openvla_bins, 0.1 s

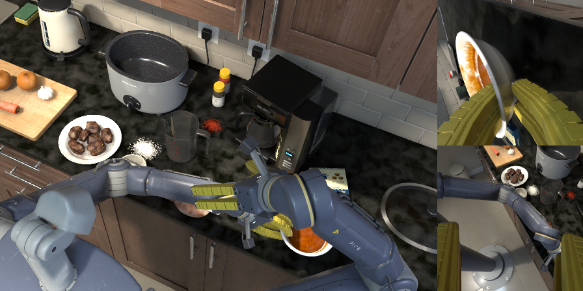R 10 76 996, -56 -5 83, 79 -33 52, 110. L 202 252 1451, 77 46 44, -62 41 67, 4. Camera 1365, 5 -60 -80

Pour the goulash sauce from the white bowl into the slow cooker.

128 128 128 128 128 128 255 123 121 123 128 127 127 1
